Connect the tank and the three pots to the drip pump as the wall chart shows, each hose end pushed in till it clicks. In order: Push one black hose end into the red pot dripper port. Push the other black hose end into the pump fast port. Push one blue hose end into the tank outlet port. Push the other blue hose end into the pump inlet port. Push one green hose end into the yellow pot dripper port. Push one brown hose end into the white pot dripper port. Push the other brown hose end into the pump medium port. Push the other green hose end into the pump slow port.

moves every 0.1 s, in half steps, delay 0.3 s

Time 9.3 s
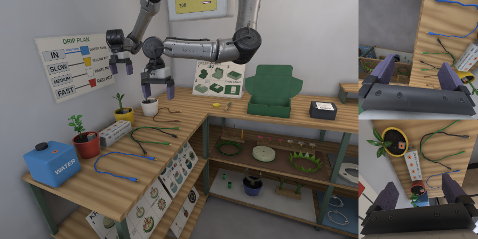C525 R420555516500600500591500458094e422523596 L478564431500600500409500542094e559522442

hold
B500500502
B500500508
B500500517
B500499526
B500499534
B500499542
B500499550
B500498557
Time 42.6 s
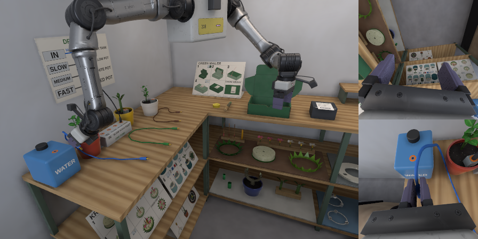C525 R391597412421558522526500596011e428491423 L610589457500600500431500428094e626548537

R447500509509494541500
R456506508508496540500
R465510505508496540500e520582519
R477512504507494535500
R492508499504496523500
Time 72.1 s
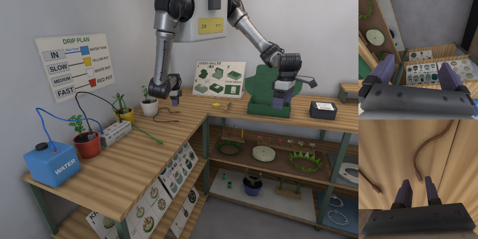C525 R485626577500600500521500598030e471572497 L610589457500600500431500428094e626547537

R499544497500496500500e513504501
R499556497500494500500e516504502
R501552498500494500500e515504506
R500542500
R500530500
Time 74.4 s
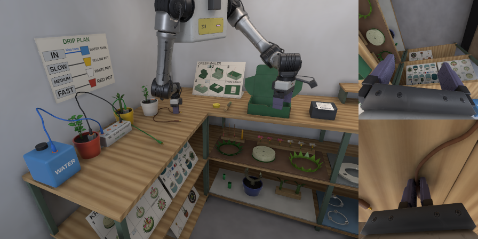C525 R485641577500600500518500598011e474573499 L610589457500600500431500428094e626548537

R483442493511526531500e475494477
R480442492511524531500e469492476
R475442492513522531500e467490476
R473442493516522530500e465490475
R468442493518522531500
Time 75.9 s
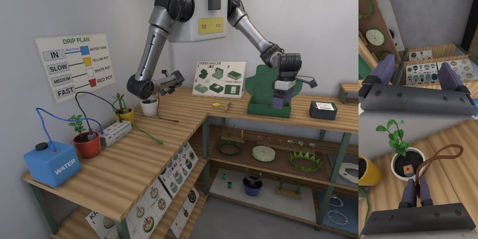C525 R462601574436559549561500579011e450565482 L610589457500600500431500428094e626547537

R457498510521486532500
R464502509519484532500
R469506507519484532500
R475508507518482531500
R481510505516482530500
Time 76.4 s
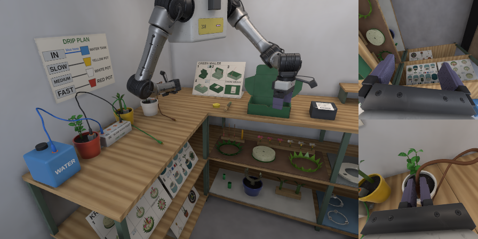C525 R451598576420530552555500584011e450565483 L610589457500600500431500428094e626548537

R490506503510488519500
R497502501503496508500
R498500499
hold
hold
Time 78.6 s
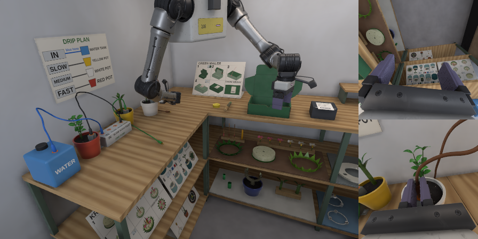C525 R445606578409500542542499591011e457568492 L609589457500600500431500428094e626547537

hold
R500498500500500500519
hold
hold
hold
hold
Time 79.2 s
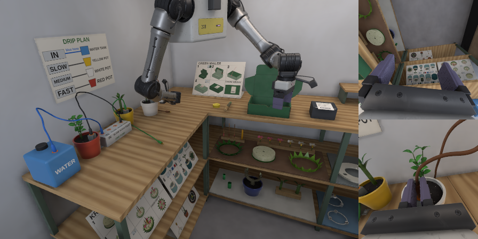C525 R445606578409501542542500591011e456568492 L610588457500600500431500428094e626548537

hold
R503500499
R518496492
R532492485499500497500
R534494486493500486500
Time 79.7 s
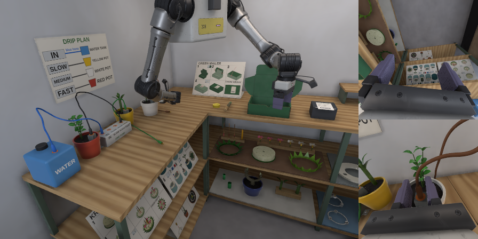C525 R445606578409501542542500591030e456568492 L610589457500600500431500428094e626548537

R523500490487500473500
R516502493484500465500
R518502492485500464500
R523502492485500464500
R525504493484500465500e509502484
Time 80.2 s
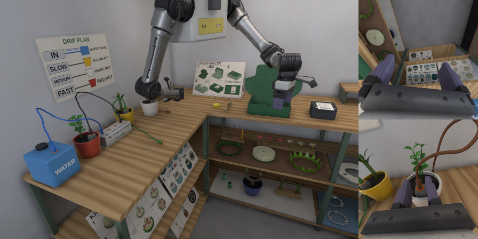C525 R451605575410515542542500591030e457569488 L610589457500600500431500428094e626548537

R526506493482500465500
R531506493483500463500
R535506495485500464500
R536510497484500465500
R539514501484500465500
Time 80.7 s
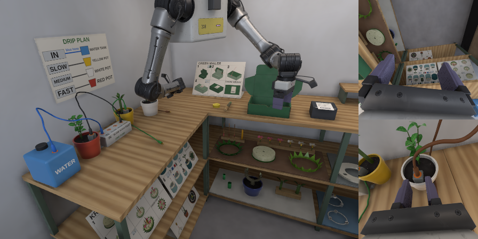C525 R457606573421549537542500591030e458569484 L610589457500600500431500428094e626548537

R540518503483500463500
R541522506483500463500
R541526510485500464534
R538532518484500465500e522508524
R534538523482500465500e523508529
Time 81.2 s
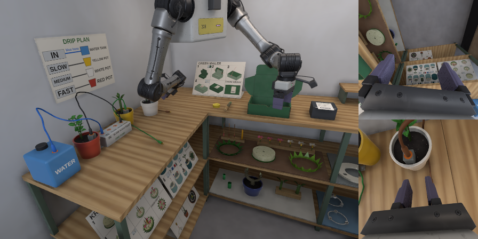C525 R467609573441576527542500591030e461570485 L610589457500600500431500428094e626548537

R526544526483500463500e518506535
R521546528485500464500e513504538
R512546529485500464500e507502542
R506546528485500464500e503498545
R493542527484500465500e497496544
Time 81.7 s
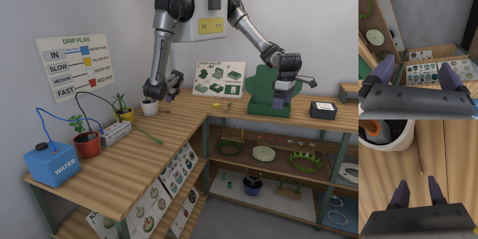C525 R475619578469594514542500591047e466572492 L610589457500600500431500428094e626547537

R487536521485500468500e494494541
R490522513489500478500
hold
R500500500
hold
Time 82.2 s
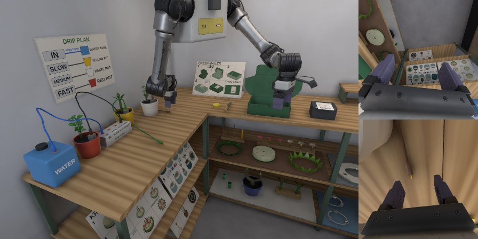C525 R476629584496600502542500591064e467571503 L610589457500600500431500428094e626548537

hold
hold
R486514507
R471530514
R465538518
R472540515
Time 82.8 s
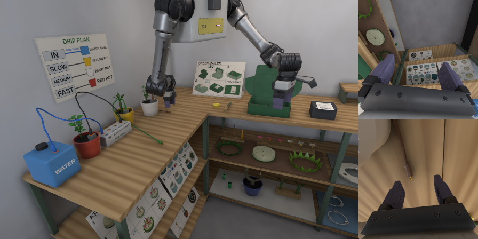C525 R475630584500600500542500591064e466571504 L610589457500600500431500428094e626548537

R484536508
R495528502
R500518500
R502510501
hold
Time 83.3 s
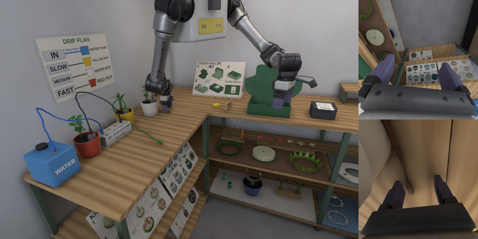C525 R468639588500600499542500591064e465569510 L610589457500600500431500428094e626548537

R500502500500500500460
R500502500500500500460e507502499
R500502500500500500460
hold
R500502500500500500460
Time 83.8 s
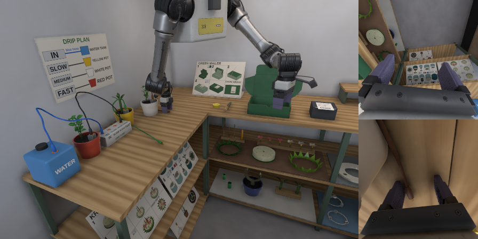C525 R468641588500600500542500591064e465569510 L610589457500600500431500428094e626547537

R498502499500500500460
R500502500500500500462
hold
hold
hold
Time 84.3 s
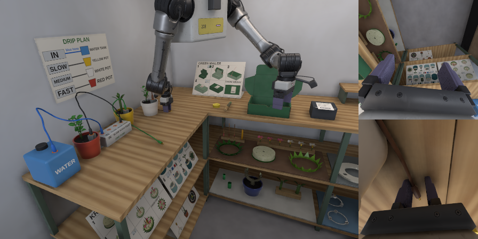C525 R468641588500600500542500591025e466570510 L610589457500600500431500428094e626547537

hold
hold
hold
hold
hold
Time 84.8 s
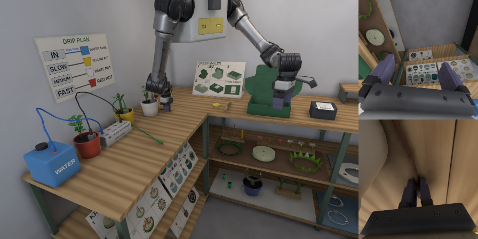C525 R468641588500600500542500591012e466570510 L610589457500600500431500428094e626547537

hold
R528488485503498508500
R553474472508496518500
R572456456511494526500e536518433
R570442451514494529500e539516430
R558428442513494531500e532512427
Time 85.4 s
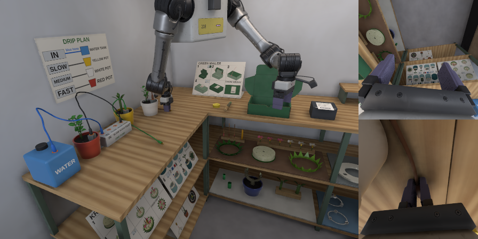C525 R470640587498600501542500591011e466570509 L609589457500600500431500428094e626547537

R542422433512494533500e519506426
R522422420512494533500e508500421
R503426413512494533500
R481432408511494532500
R465440406509496532500
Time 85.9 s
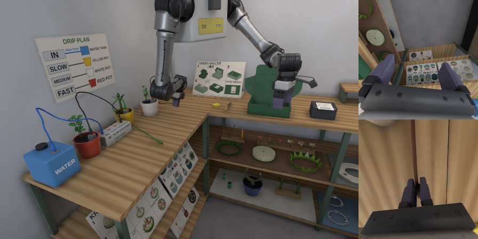C525 R485627576476596510538500593011e474573491 L610589457500600500431500428094e626548537

R450448406509496530500e463472410
R441456407508496527500e458462407
R431466409508498527500e450454411
R423472413508500527500e444444415
R415480416508500527500e443438418
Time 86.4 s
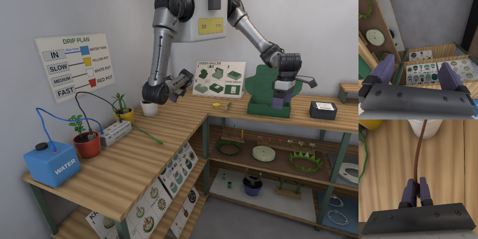C525 R480608551448583519534500594011e468569469 L610589457500600500431500428094e626548537

R412484419507498525500e442432425
R409490426508500523500e443430434
R406494429508500523500e448428442
R402500434507500525500e453430451
R400504438507502525500
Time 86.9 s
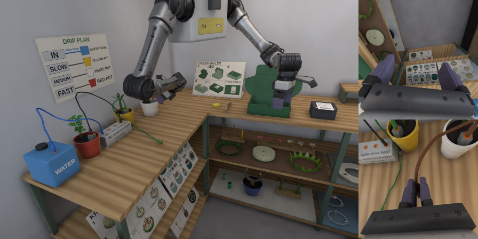C525 R461601528430567524533500594011e454555447 L610589457500600500431500428094e626547537

R399510446509502525500
R402510454510502523500
R436508472505502515500
hold
hold
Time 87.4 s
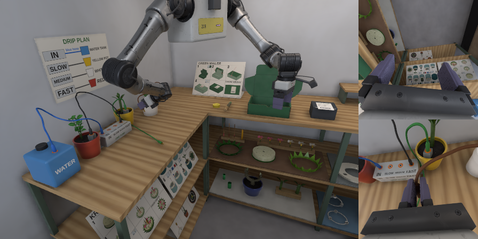C525 R435601512418549530534500594011e442537435 L610589457500600500431500428094e626547537

hold
hold
hold
R456510486506500511500
R413520475510502523500
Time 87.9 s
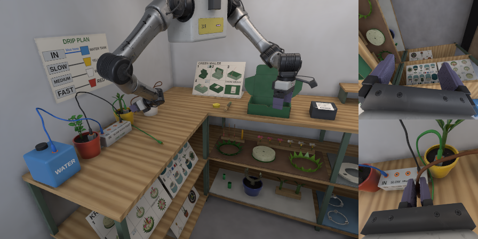C525 R427602509415543531535501594011e440534434 L610589457500600500431500428094e626547537

R389528474513506531500
R398530484512506533500
R419532497513506531500
R438530503512506529500
R461526506512506524500
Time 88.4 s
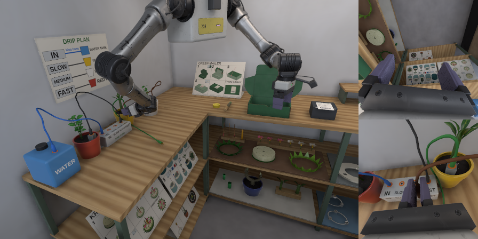C525 R413606505411529535537500593011e438533435 L610589457500600500431500428094e626547537

R478520506509504521500
R491510505505502513500
R497504501
hold
hold
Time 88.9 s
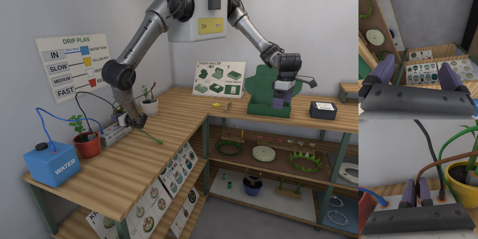C525 R398613506409502542542500591011e440542443 L610589457500600500431500428094e626547537

hold
R498504499
R496510498
R496512498
R500512500
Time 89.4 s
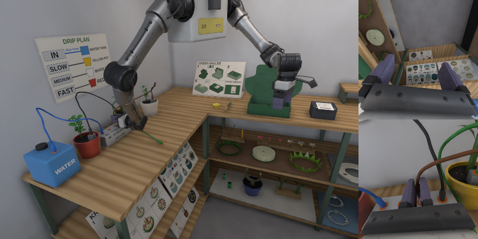C525 R398613506409500542542500591011e440544444 L610589457500600500431500428094e626547537

R500516500501498498500
R503522499499498497500e513514505
R504526500498500495500
R509532499
R512532498497500492500
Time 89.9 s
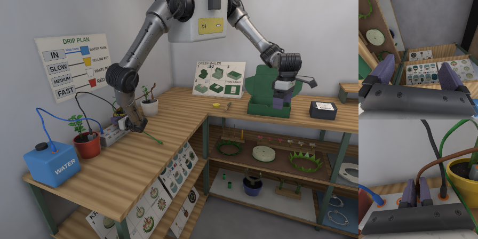C525 R398617506409500542542500591011e441546446 L610589457500600500431500428094e626547537

R512532498
R506516500498500495500
R500504500499500497500
R500500500501500498500
R498496499
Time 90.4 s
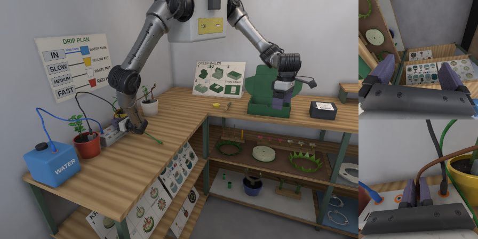C525 R398619506409500542542500591011e443548447 L609589457500600500431500428094e626547537

hold
hold
R500496500500500500500
hold
hold
R500496500500502500519
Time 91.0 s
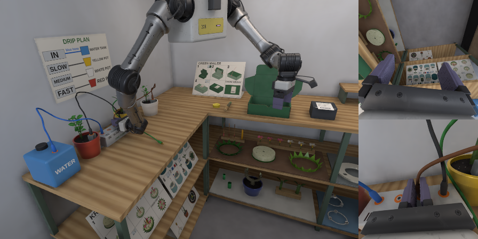C525 R398619506409500542542500591011e443548447 L610589457500600500431500428094e626548537

hold
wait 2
R501502498500500500500
hold
R503500499
R518496492
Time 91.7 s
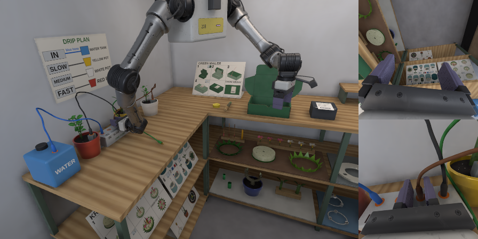C525 R398618506409500542542500591029e442547446 L610589457500600500431500428094e626547537

R535492484499500497500
R550490477493504486500
R555488475487506473500
R560486475484508465500
R564488474482510465500
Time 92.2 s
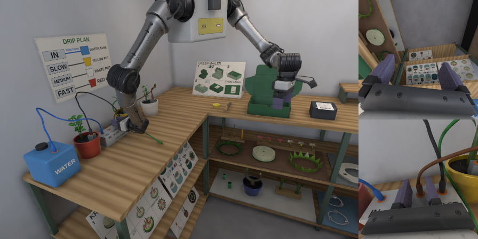C525 R401618504409501542542500591030e443546445 L610589457500600500431500428094e626547537

R569492474482512465500
R570492472481510466500
R570494470479510466500
R571496473479510466500
R572498471479510466500
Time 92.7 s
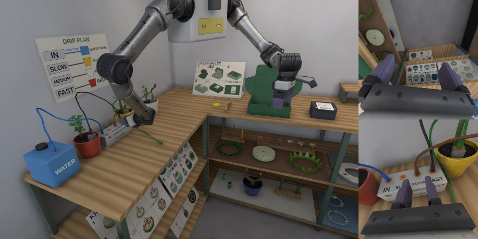C525 R417615498417532546549500587030e439532433 L610589457500600500431500428094e626547537

R571500473479510468500
R568502471479510468500
R565506473477510467500e496474488
R564508474476510469500
R562510476476510469500
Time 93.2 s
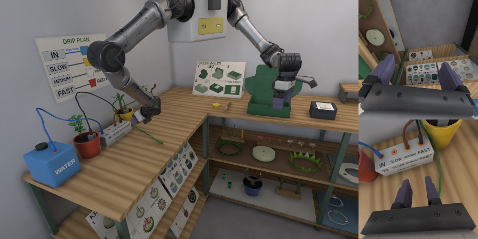C525 R436614490436563544556500583030e436521428 L610589457500600500431500428094e626547537

R556514480476510469500
R550518479476510469500
R547520480474510468500
R542522481473508470500
R535526484473508470500
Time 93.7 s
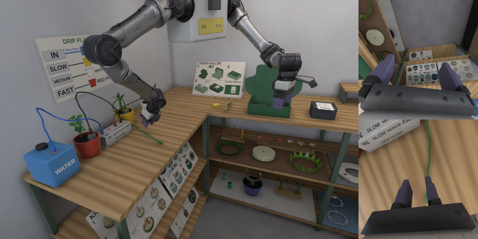C525 R452616483461586532563500577030e434516426 L610589457500600500431500428094e626548537

R529528486473510472500
R522530489473510472500
R516530492475508472500
R508520497483506482500
hold
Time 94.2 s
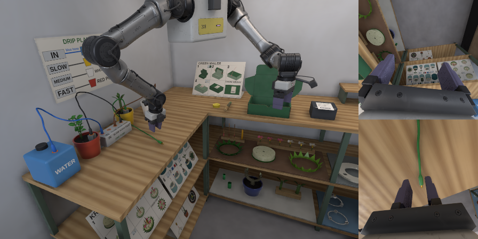C525 R462622479487598512570500572030e432518429 L610589457500600500431500428094e626548537

hold
hold
R501522498
R499544497
R502556496498500499500
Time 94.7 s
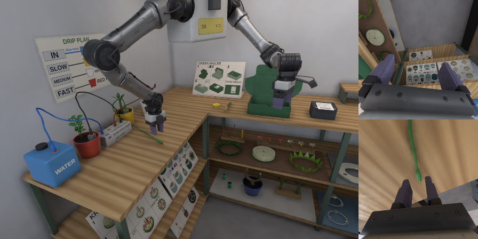C525 R464626478500600500573500568030e430521432 L610589457500600500431500428094e626548537

R501554498e517536511
R500542500
R501530498
R500518500
R498510499
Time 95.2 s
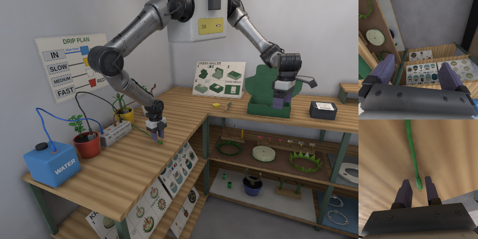C525 R464636477500600500573500568030e433527435 L610589457500600500431500428094e626547537

hold
hold
R499500502500500500470
hold
hold
hold
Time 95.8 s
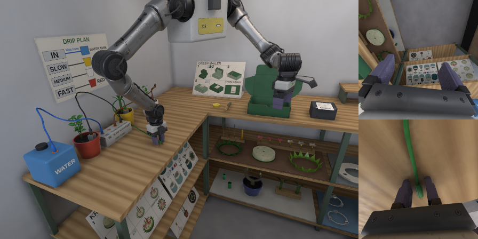C525 R464641477500600500573500569030e434531436 L610589457500600500431500428094e626547537

hold
hold
hold
hold
hold
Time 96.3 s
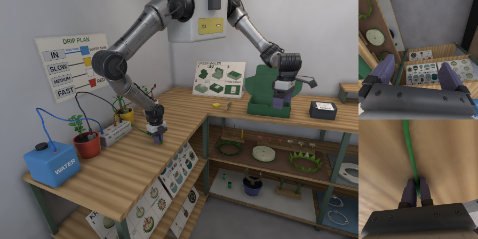C525 R464641477500600500573500569012e434531436 L610589457500600500431500428094e626547537

hold
R490480503511496511500
R481460505521494522500
R466446503527492528500
R451446508529490529500
R436446513529490529500
R429450514527490530500
R420452515527490530500
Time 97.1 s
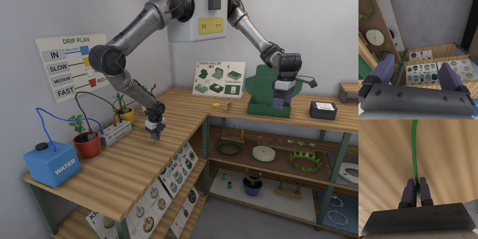C525 R459633478485598514570500572012e435525431 L610589457500600500431500428094e626547537

R416456515527490530500
R409458517526490532500
R408462519523490533500
R409468521523490533500
R409472521523490533500
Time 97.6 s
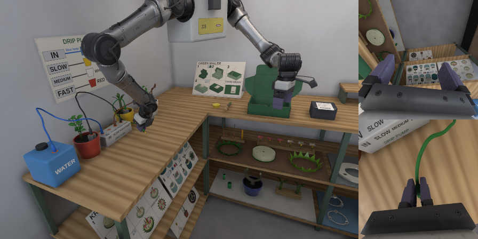C525 R440620482459585534563500578012e434515426 L610589457500600500431500428094e626547537

R412478520523490533500e506514500
R416482520523490533500
R423488520521490532500
R426490522521490534500
R433496520520490536500
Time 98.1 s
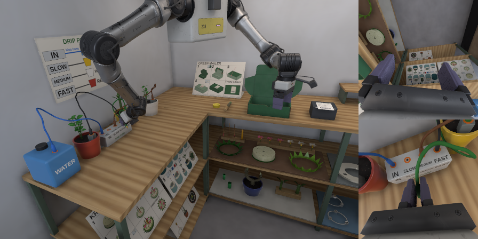C525 R416613487434561544556500583012e433514426 L610589457500600500431500428094e626547537

R443500518520490536500
R453506515519490534500
R458508513519490534500
R468510511518490535500
R479510509516490535500
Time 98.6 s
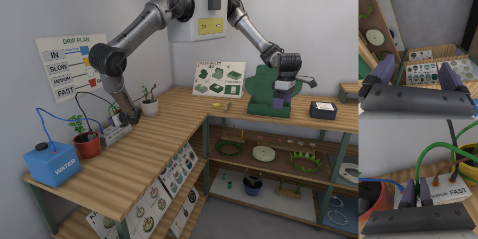C525 R399611492416529546549500587012e436525430 L610589457500600500431500428094e626548537

R490508504511494522500
hold
hold
hold
hold
